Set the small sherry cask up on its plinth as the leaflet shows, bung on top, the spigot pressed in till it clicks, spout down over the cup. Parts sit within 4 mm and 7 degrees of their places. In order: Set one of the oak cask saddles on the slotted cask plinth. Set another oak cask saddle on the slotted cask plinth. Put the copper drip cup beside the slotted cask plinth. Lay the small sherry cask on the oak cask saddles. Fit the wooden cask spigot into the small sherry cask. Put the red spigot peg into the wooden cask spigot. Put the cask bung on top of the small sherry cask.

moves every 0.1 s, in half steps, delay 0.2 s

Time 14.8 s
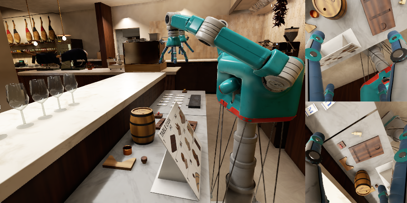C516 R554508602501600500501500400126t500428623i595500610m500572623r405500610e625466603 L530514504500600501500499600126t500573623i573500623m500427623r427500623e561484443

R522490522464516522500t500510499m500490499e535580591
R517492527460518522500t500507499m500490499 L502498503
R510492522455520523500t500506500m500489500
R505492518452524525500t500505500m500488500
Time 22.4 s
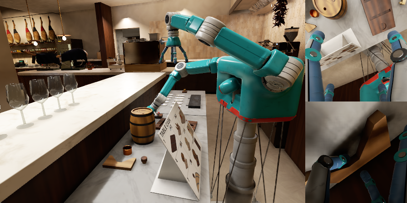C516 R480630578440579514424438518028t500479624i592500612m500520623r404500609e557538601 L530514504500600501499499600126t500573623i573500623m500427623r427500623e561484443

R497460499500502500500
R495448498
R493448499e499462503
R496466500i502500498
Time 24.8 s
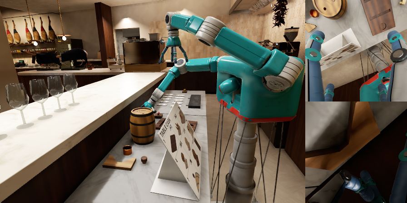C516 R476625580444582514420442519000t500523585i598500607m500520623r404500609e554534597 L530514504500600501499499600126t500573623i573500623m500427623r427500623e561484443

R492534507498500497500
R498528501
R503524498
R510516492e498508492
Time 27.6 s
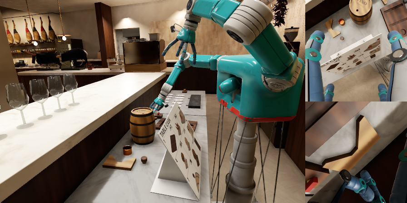C516 R499617573452587493414454520000t500523585i598500607m500520623r404500609e566521613 L527508452465591521503479598126t500573623i573500623m500427623r427500623e570486379

L449492450506500510500
L471494473
hold
hold
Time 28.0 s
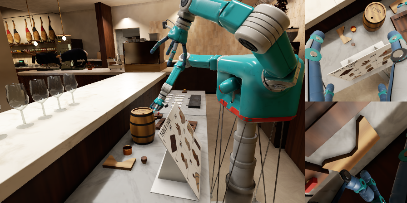C516 R499617573452587493414454520000t500523585i598500607m500520623r404500609e566521613 L516507442459588525504475597126t500573623i573500623m500427623r427500623e572490373

hold
hold
hold
L503496501
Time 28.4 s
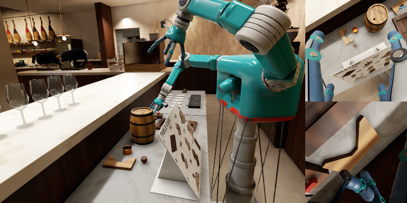C516 R499617573452587493414454520000t500523585i598500607m500520623r404500609e566521613 L516506441458588524505475597126t500573623i573500623m500427623r427500623e572490373

hold
L504496500
L503496501
L503496501
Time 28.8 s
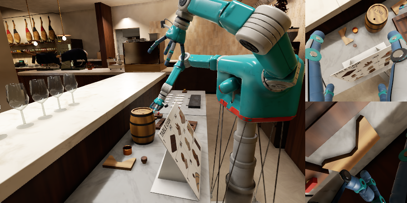C516 R499617573452587493414454520000t500523585i598500607m500520623r404500609e566521613 L516506441458588524505475597126t500573623i573500623m500427623r427500623e572490373

hold
Rt500477528i499500501m500501500
Rt500451537m500510500
Rt500448530m500518500
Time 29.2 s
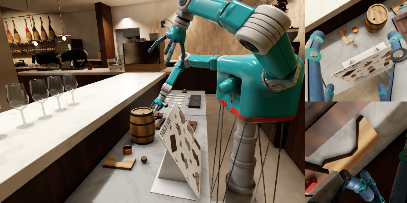C516 R499617573452587493414454520000t500523587i598500607m500520623r404500609e566521613 L516506442458588524505475597126t500573623i573500623m500427623r427500623e572490373

Rt500452513m500524500
Rt500469503m500526500
Rt500473501m500528500
Rt500469499m500529499
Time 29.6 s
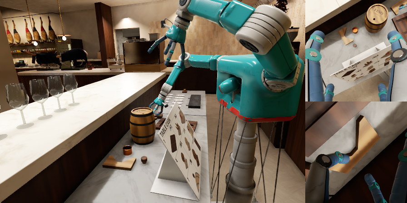C516 R499617573452587493414454520062t500463624i597500608m500539624r404500609e566521613 L516506442458588524505475597126t500573623i573500623m500427623r427500623e572490373

Rt500478500m500518500
Rt500487499m500510499
Rm500505500
Rt500497499
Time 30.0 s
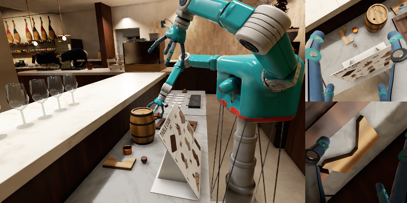C516 R499617573452587493414454520125t500430624i597500608m500569624r404500609e566521613 L516506442458588524505475597126t500573623i573500623m500427623r427500623e572490373

Rt500497499
Rt500503500m500496500
R491488500500500488500t500513500m500487499
R477478499503500476500m500489499
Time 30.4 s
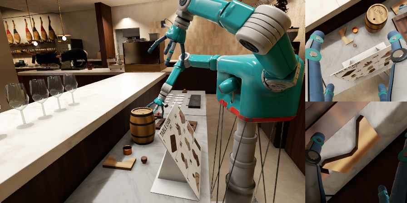C516 R499617573452587493414454520126t500427623i597500608m500573624r404500609e566521613 L516506442458588524504475597126t500573623i573500623m500427623r427500623e572490373

R462478498506500469500t500510500m500491499e461484451
R462490498506498465500t500507500m500489500e465520458
R463508500503498460500t500505500m500488500 Le504496500
R462522498503498460500t500505500m500488500
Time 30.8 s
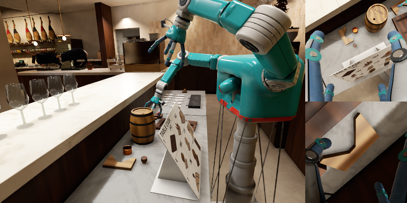C516 R493615573468595497407469519105t500441623i597500608m500559623r404500609e559519604 L516506441458588524504475597126t500573623i573500623m500427623r427500623e572490373

R467530493504498466500t500506500m500489500
R476534495503498473500t500507500m500489500
R487522501500500484500t500508500m500495500
R497508504502500495500t500508500m500496500
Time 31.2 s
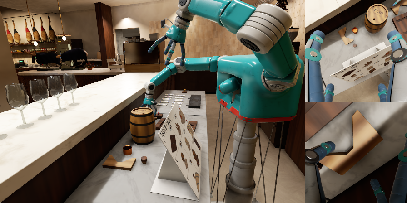C516 R486620573495600500401496517083t500449623i597500608m500545623r404500609e550534589 L516506441458588524504475597126t500573623i573500623m500427623r427500623e573489373

R499498503t500508500
R500496500501500502500t500499500m500495500
Rt500500499m500499500
R500508504t500505500m500495500
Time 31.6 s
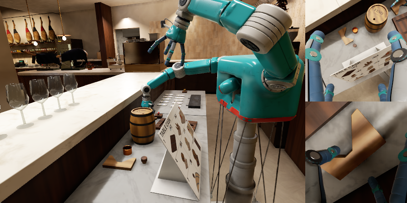C516 R485623573500600500401500516068t500458623i597500608m500540623r404500609e549537586 L516506442458588524505475597126t500573623i573500623m500427623r427500623e573489373

R502522508501498502500t500511500m500495500
R502536508501496502500t500505500m500495500
R501542506t500505500
R502540503t500507498i499500501m500489497r501500500
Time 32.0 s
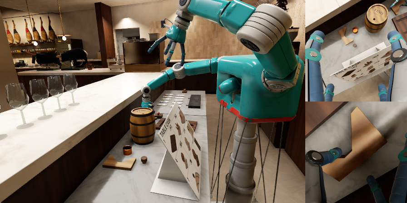C516 R485626574500600500401500516058t500464623i597500608m500535623r404500609e549541585 L516506442458588524504475597126t500573623i573500623m500427623r427500623e573489373

R503530501t500501500m500499500r500500499
R503516501t500500501r498500498
Rt500499501
Rr497500497
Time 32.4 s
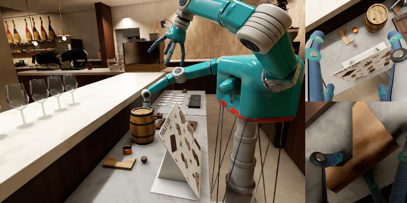C516 R485635574500600500401500515048t500468623i596500609m500530623r407500611e550548581 L516506442458588524504475597126t500573623i573500623m500427623r427500623e573489373

Rr497500497
Rt500502500m500498500r498500498
Rt500511500m500489500
Rt500513500m500487500
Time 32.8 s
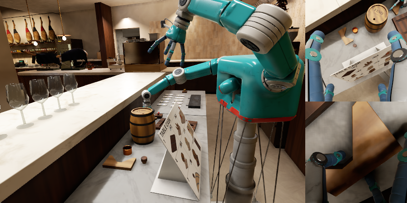C516 R485635574500600500401500515051t500467623i596500609m500532623r406500611e550548581 L516506442458588524505475597126t500573623i573500623m500427623r427500623e573489373

Rt500505498m500492497r498500498
Rt500515493i498500502m500478490r500500499
Rt500525486i496500504m500466478r502500502
Rt500530482i493500505m500462473r504500503
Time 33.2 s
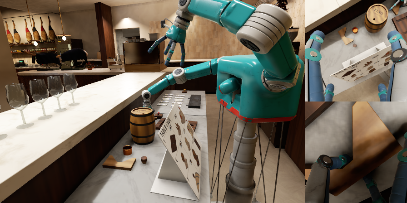C516 R485635574500600500401499515034t500476623i596500609m500523623r407500611e550548581 L516506442458588524505475597126t500573623i573500623m500427623r427500623e573489373

Ri494500505r504500503
Rt500528482i495500504m500462473r504500503
Ri494500504m500462472r505500504
Ri496500503
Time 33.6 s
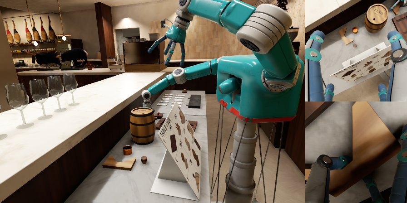C516 R485635574500600500401499515030t500479622i590500614m500522622r411500615e550548581 L516506442458588524504475597126t500573623i573500623m500427623r427500623e573489373

Ri497500502r502500502
R500496500i497500502
Ri499500501
hold
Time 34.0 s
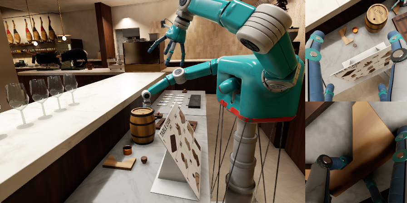C516 R485635574500600500401499515030t500479622i585500618m500522622r415500617e550548581 L516506442458588524504475597126t500573623i573500623m500427623r427500623e573489373

Rr502500501
R504484500
R504466500r503500502
R507446501r504500502
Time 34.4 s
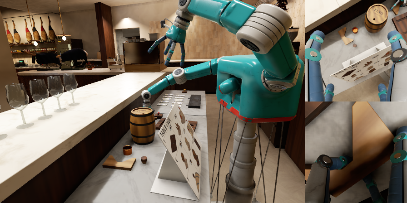C516 R485635574500600500401500515030t500479622i584500618m500522622r415500618e550547582 L516506442458588524504475597126t500573623i573500623m500427623r427500623e573489373

R518432499e503430542
R534424499e511416553
R547424499499500498500r505500503e522414556
R557440500
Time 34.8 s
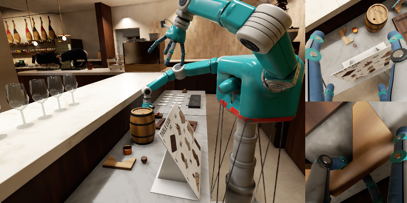C516 R487623574499600501401499515030t500479622i584500618m500522622r416500618e551532591 L516506442458588524505475597126t500573623i573500623m500427623r427500623e573489373

R559462499
R543480499
R520490498
Rr504500502
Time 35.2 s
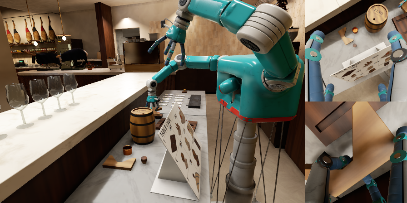C516 R499613574500600500401499515030t500479622i584500618m500522622r416500618e556521601 L516506442458588524504475597126t500573623i573500623m500427623r427500623e573489373

hold
hold
B500500497
Rm500462473r505500503 B500500488
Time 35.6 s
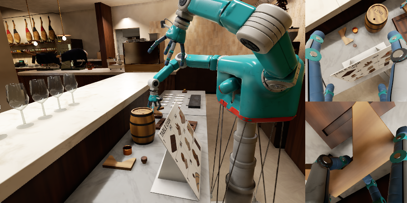C516 R500612574500600500401500515030t500479622i584500618m500522622r417500618e557521601 L516506442458588524504475597126t500573623i573500623m500427623r427500623e573489373

B500500476
R505498504 L504496502 B500499465
B500498457
L501498502 B500497448
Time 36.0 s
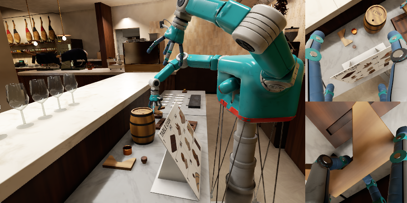C516 R504612580500600500402500519030t500479622i584500618m500522622r417500618e564521605 L514506446460588526509475596126t500573623i573500623m500427623r427500623e566489376

R500496500 B500495441
R501496502 B500493433
B500491429
R501498501 L501496501 B500488427
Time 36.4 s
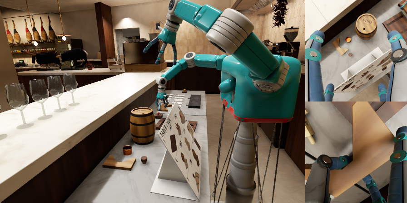C516 R523612601500600500407500537030t500479622i584500618m500522622r417500618e585521613 L507506468465588534527475593126t500573623i573500623m500427623r427500623e547489388

L500498503 B500486426
B500483425
R503496500 B500480427
B500477430
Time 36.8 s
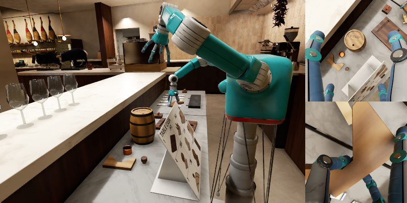C516 R547613619500600500417500555030t500479622i584500618m500522622r417500618e614521619 L505506492473588540545475586126t500573623i573500623m500427623r427500623e524489408

B501474431
B502472433
B503470440
B504468449
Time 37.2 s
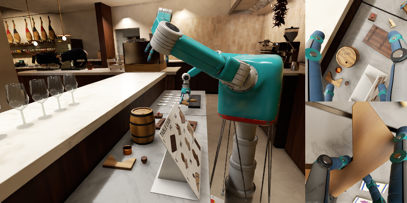C516 R576612631500600500430500572030t500479622i584500618m500522622r417500618e640521618 L508506516482588545562475574126t500573623i573500623m500427623r427500623e509489430

R500496500 B505466462
B505464477
R498496499 L499498496 B504462489
R497496497 B503462496
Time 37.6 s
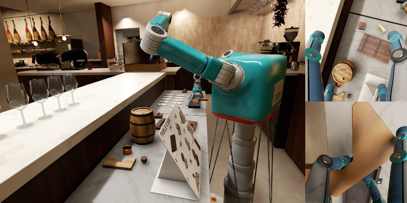C516 R598612638500600500443500582030t500479622i584500618m500522622r417500618e657521615 L512506535489588547573475563126t500573623i573500623m500427623r427500623e501489447

hold
hold
hold
hold
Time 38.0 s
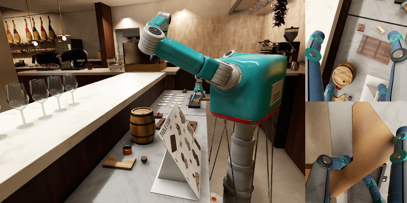C516 R598612638500600500443500582030t500479622i584500618m500522622r417500618e656521615 L512506535489588547574475563126t500573623i573500623m500427623r427500623e501489447

hold
hold
hold
hold
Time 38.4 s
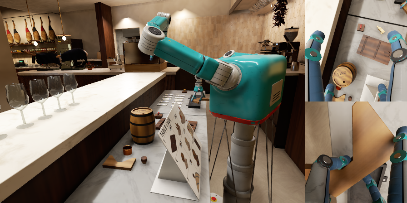C516 R598613638500600500443500582030t500479622i584500618m500522622r417500618e656521614 L512506536489588547574475563126t500573623i573500623m500427623r427500623e501489447

hold
B500500500
E512502
E538507
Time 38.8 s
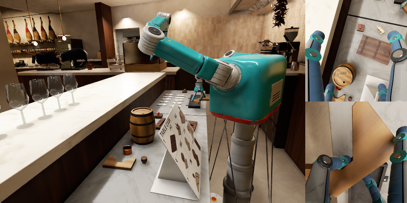C516 R598613638500600500443500582030t500479622i584500618m500522622r417500618e657521614 L512506536490588547574475563126t500573623i573500623m500427623r427500623e500489447

R495496497 L499496496 E569512
R492498498 L497498495 E590516
E593517
R504496497 E573513
